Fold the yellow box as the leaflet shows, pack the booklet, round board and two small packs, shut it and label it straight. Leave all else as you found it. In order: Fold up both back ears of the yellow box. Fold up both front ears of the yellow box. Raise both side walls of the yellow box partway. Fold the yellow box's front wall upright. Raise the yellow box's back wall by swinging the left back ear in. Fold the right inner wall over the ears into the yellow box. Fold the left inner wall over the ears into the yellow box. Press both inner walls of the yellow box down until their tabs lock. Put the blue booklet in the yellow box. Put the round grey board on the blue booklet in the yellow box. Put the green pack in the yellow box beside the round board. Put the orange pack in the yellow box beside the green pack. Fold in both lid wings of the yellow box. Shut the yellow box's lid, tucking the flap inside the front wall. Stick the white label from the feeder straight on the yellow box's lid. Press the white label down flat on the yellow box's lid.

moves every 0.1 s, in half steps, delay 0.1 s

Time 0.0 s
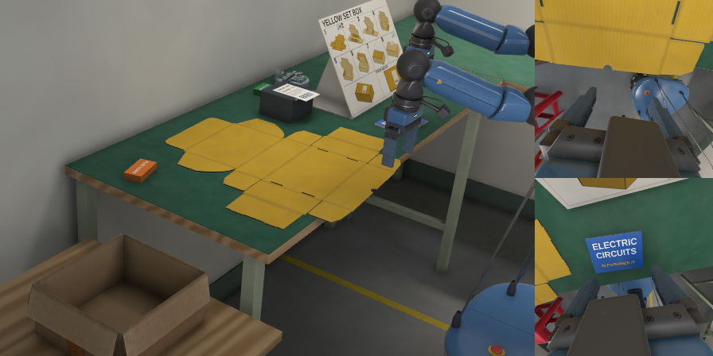C528 R618699772500600500558500581094e696652760 L591704666500600500558500581094e669664666

hold
B500502500
B502508501
B504517502
B506526503
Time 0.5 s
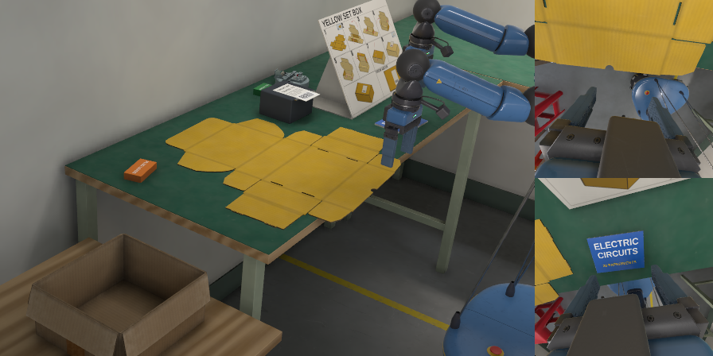C528 R618699771500600500558500581094e695652759 L590704665500600500558500581094e668664665

B507534503
B508541504
B509547504
B511552505
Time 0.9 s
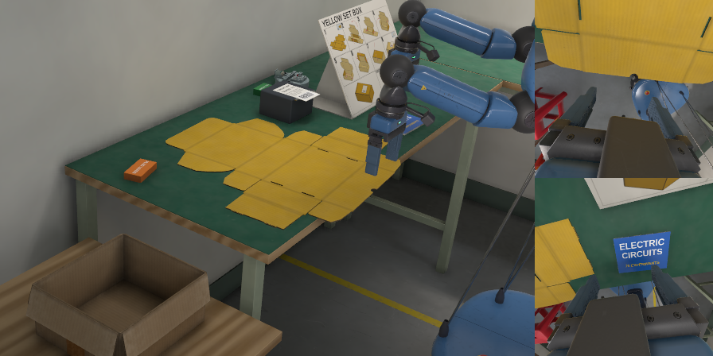C528 R604699758500600500557500582094e684652749 L578704652500600500557500582094e657664654

B512556506
B512560506
B512562506
B513563506
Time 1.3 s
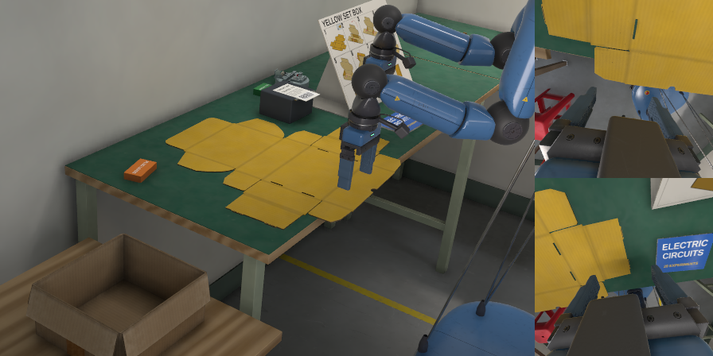C528 R586699741500600500556500583094e664652731 L562704634500600500556500583094e639664635

B513563506
B513563506
B512560506
B512556506
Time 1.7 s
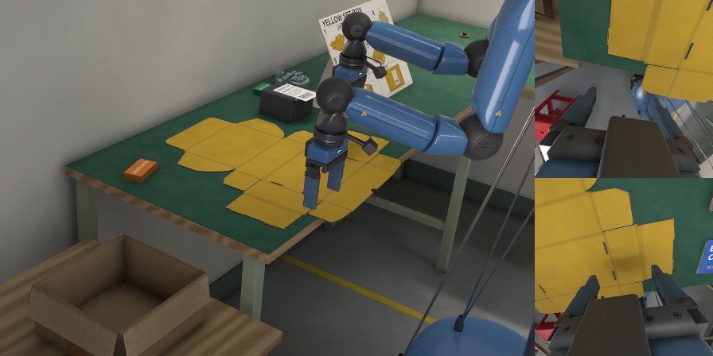C528 R561699715500600500554500584094e643652710 L539704608500600500554500584094e619664614

B511552505
B510547505
B508541504
B507534503
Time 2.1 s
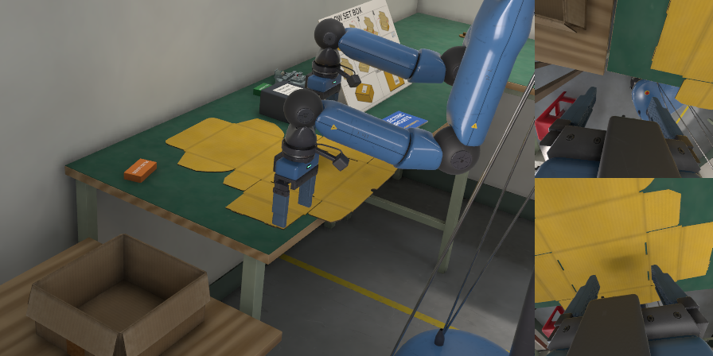C528 R544699697501600500553499585094e625652692 L524704589500600500553500585094e603664596

B505526502
B504518502
B502510501
hold
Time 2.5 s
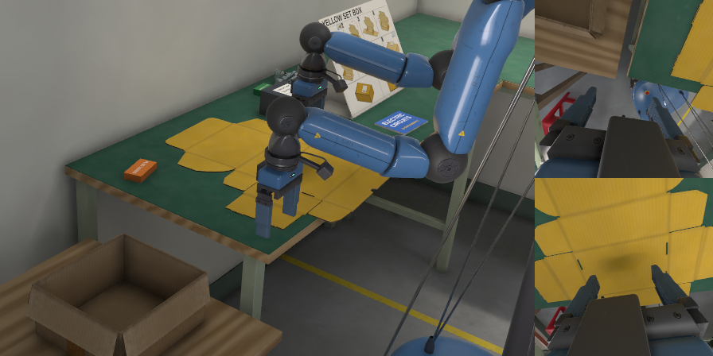C528 R537699688501600500552499585094e616652682 L517705581500600500552500585094e595664586

hold
hold
hold
hold
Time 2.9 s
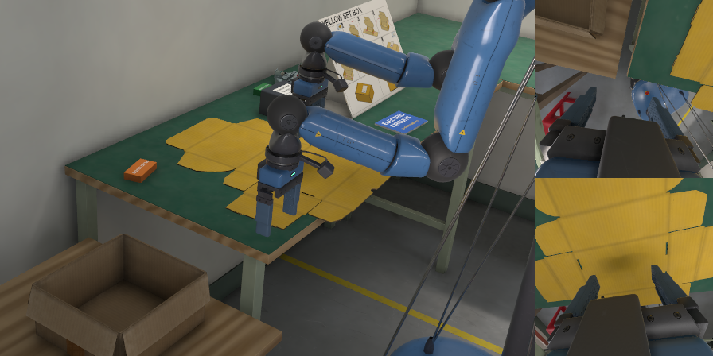C528 R537699688500600500552500585094e615652682 L517704581500600500552500585094e594664586

hold
R506510534500500500460 L484506543500500500460 B500500500
R516518572500500500460 L468512591500500500460
R521522587500500500460 L462512608500500500460
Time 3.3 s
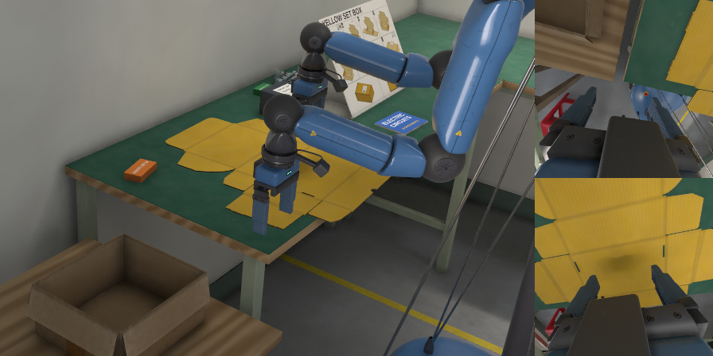C528 R538701693501600500552499585094e616652683 L514705587500600500552500585094e593664586

R518524588 L462512608
R517524584500500500460 L461514606
R516522580500500500460 L461516604502500500460
R518520580502500500460 L460514602502500500460
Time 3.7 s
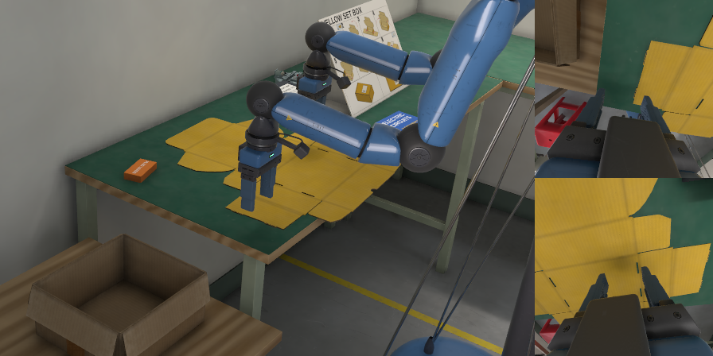C528 R542706712500600499552500585054e618653690 L506709611500600499552500585059e584662591

R518520582502500500460 L461512604502500500460
R520522583500500500467 L463512606502500500463
R519522585 L462514608
R517520584 L461514606
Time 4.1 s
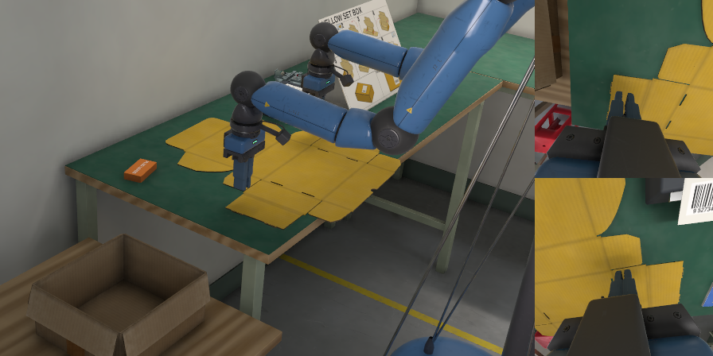C528 R546711731500600499552500585000e619652697 L498712634500600500552500585001e572657600

R515518575 L463512596
R510512545 L478506559
L493500519
hold
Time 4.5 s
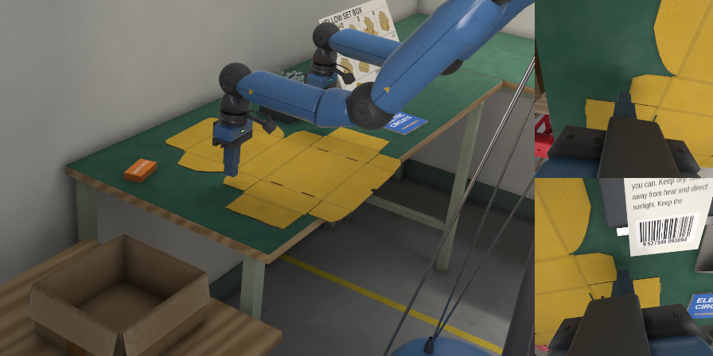C528 R549715744500600499552501585000e618650704 L492714651500600500552500585000e561650611

hold
hold
hold
R500528500500502500500 L498528500498502500500
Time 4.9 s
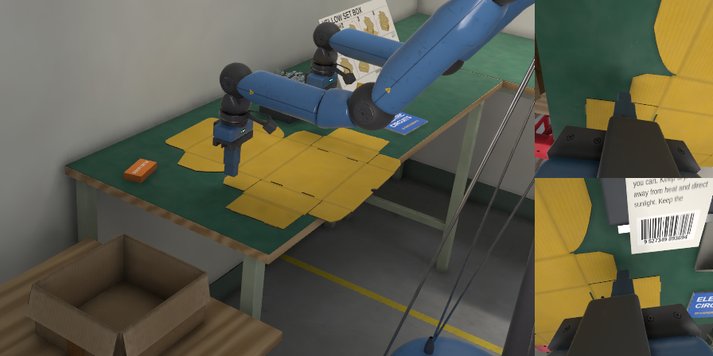C528 R549714743500600500552500585000e618650703 L492714650500600501552499585000e561650611

R501552496 L499552498
R499550496 L499550498
R499534496502500500500 L500534500
R497518493 L503516505
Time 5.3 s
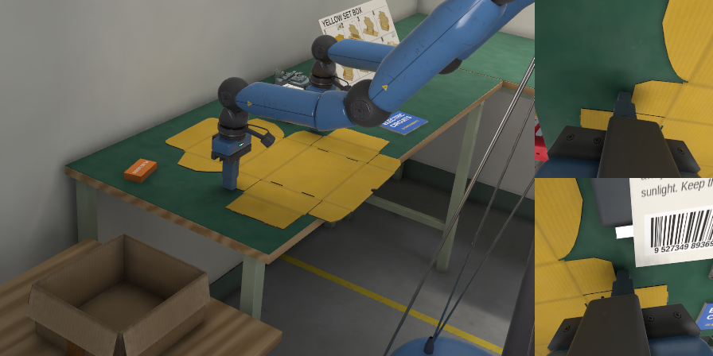C528 R549724743500600500553500585000e617649704 L492724650501600500553500585000e560649612

R496504491 L506504510
R493502488 L508502510
R494500490 L506500510
R494490492 L504490507
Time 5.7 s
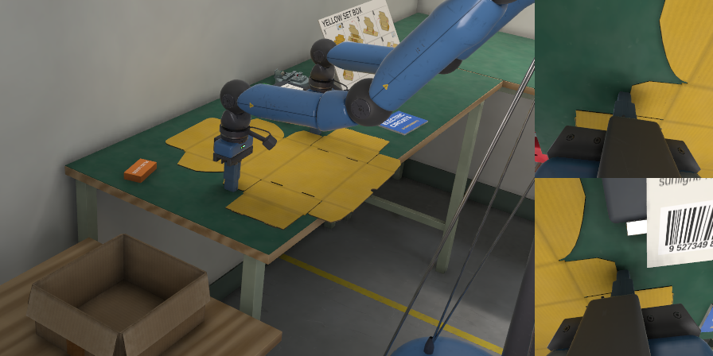C528 R548725741501600501553499585000e616649703 L493725651500600499553501585000e560648612

R494476492 L506476510
R494466490 L507468512
R493464486 L509464512
R492466484 L511466515
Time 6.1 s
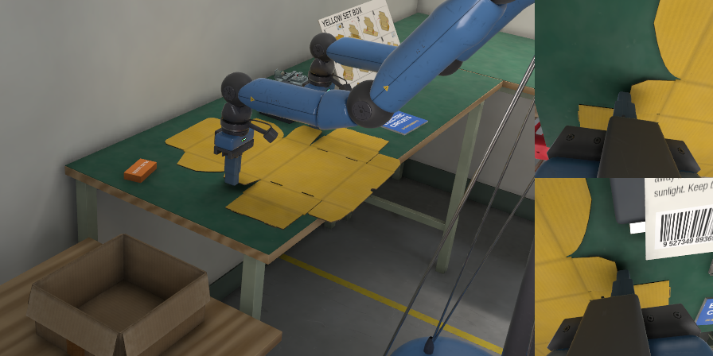C528 R548719741501600502553498585000e617650702 L493720652500600499552501585000e561649612

R490470481 L512468519
R489472479498500501500 L513472522
R490478483 L510478517
R506502508493500504500 L496502491507500496500
